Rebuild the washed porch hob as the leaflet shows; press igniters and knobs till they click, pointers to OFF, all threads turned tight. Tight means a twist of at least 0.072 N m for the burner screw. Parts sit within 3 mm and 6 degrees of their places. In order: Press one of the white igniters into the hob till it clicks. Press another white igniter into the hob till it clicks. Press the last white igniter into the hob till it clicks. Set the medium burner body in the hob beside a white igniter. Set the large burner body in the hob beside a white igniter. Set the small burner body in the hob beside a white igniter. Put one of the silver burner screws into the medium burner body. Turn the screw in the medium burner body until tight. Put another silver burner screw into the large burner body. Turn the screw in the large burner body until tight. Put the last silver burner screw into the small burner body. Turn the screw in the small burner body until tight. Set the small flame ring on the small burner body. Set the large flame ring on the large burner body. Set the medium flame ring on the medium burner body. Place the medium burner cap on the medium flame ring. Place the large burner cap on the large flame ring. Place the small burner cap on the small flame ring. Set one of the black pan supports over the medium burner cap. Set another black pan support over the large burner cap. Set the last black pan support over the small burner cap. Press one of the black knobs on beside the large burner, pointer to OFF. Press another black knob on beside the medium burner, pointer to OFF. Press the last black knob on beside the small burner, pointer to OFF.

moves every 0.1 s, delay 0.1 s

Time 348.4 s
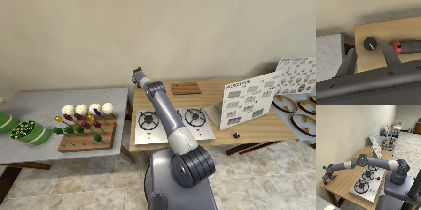C553 R445679448482582554596502529051e491604345

R500509501
R500503499501499500500
hold
hold
R501505502
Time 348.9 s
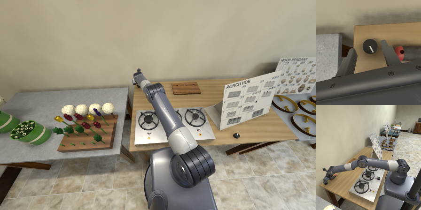C553 R445682449481581556595500532051e491605345

R500511505
R500516506
R500515505
R500510502
R500505500
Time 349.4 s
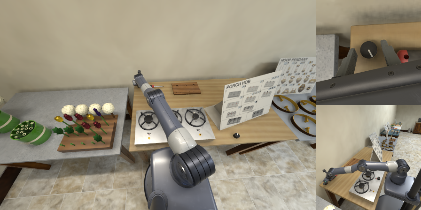C553 R444689452481581556595500532051e491619345

R501501500
hold
hold
R501499498
hold
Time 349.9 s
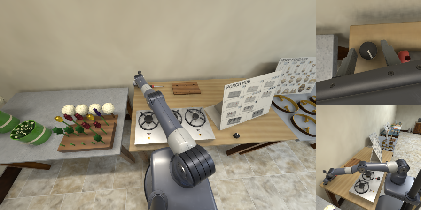C553 R444689452481581556595500532051e491621345

hold
R500499500502500501500
R500500501504500501500
R500501501504501501500
R500501500504501501500
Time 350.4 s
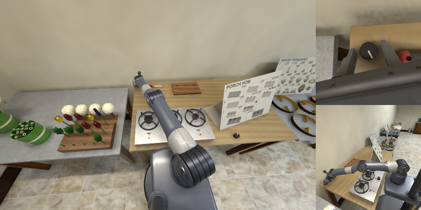C553 R444690452481578559595500531051e491618345

R500501500504500502500
R500500500503500502500
R501499500502500501500
R501499499
hold
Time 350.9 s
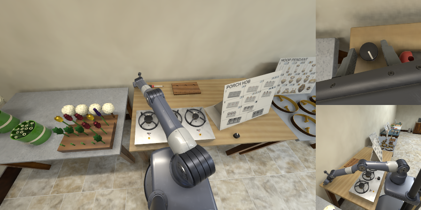C553 R444691453479575563595500531051e491616345

R501499499500500500460
R501499499500500500460
R501499499500500500460
R501499499500500500461
hold
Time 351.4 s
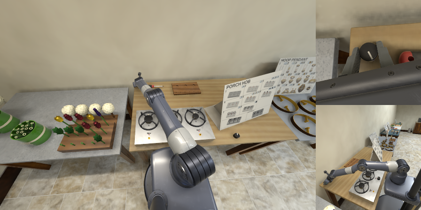C553 R443691453479575563595500531034e491616345

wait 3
R501489499500499499500
R501478498499498498500
R502463492497492494500
R505454482494486490500
R508454468493482488500
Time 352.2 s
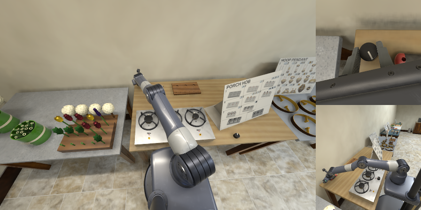C553 R444677449479579557590494542034e492601344

R511461456492479486500
R513469446491475486500
R514478441490473487500
R515485438490472488500
R515488436489470489500
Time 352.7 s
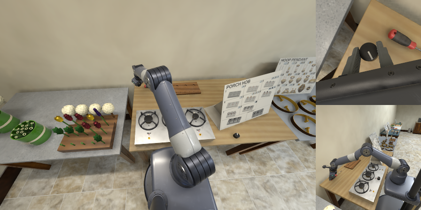C553 R451662421479592534559484579034e496570334

R516490434489468490500
R516492435489467492500
R515492436489467494500
R515493435488467496500
R515493434488466499500
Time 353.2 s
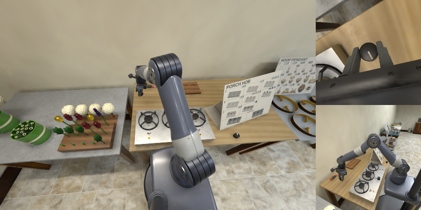C553 R459658387481598503501497600034e501553322

R515494434488465501500
R516495434488465503500
R516495436488467504500
R516496435488468506500
R515496435489469508500
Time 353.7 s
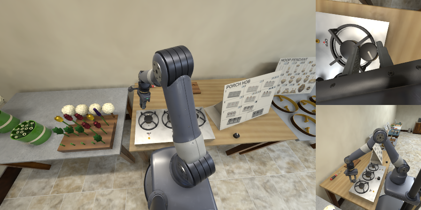C553 R467655352483594471442514580034e505544313

R515497434489470510500
R516499435489472511500
R516502437489475512500
R515505438489476513500
R513511445491480512500
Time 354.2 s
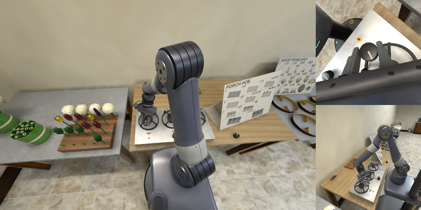C553 R475656318486583446408509539034e507539307

R512517454492484510500
R508519472495489507500
R503518489498494504500
R501512497
hold
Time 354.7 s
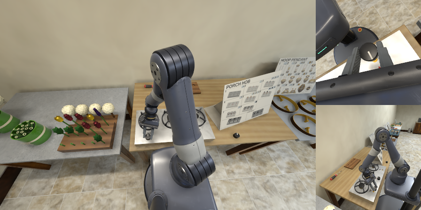C553 R478665304487577437402501521034e503543311

hold
hold
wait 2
R501500501
hold
hold
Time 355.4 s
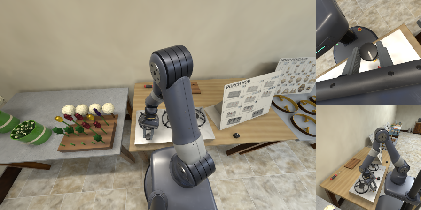C553 R478665305487577437402501521034e503544312

hold
R502506502
R502512505
R502514505
R501513504
R501510502500500500500
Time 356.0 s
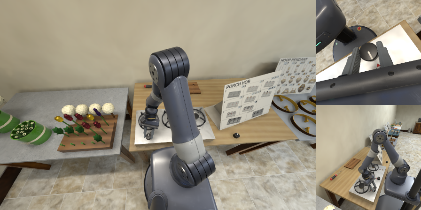C553 R479670307487577437402501521034e501548317

R501508501
R501509500
R501510499
R501509498
R500508498
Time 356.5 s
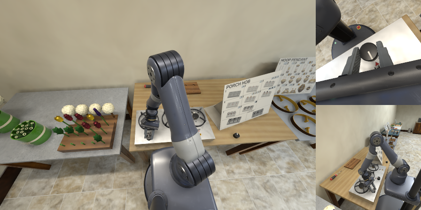C553 R479675307487577437402501521034e500551320

R500510497
R500511496
R500512496
R500511496501500499500
hold
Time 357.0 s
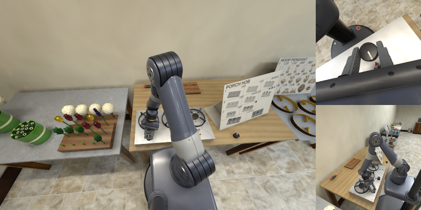C553 R478676308487576436402501521035e499552321

hold
R500506496
R500503496
R500501496
R500498496
hold
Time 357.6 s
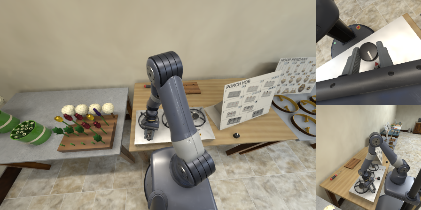C553 R478676307487577437402501521034e500552320

hold
R501497498
R501497500
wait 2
R501497500499500500510
hold
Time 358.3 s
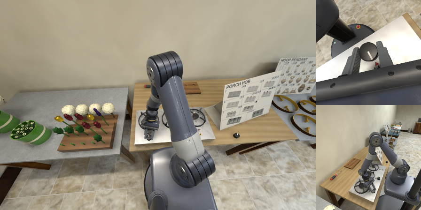C553 R479676307487577437402501521034e500552320

hold
hold
R501495499
R501485499
R504475500501502498500
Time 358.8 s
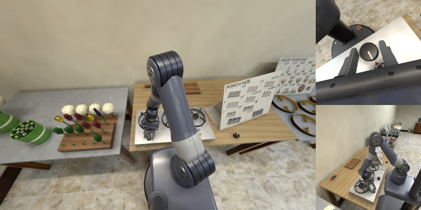C553 R479674307487576437402501521044e501549318

R510470500501506495500
R524472500501511491507
R543478502501516487500
R555484503502521484500
R561490503502524482500
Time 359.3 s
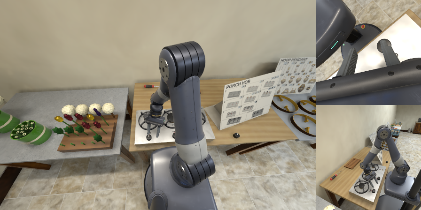C553 R492660309487580441410516540051e515537307

R564494503503526480500
R564497503503528479500
R563499503503530480500
R564501503504532480500
R564501503504532481500
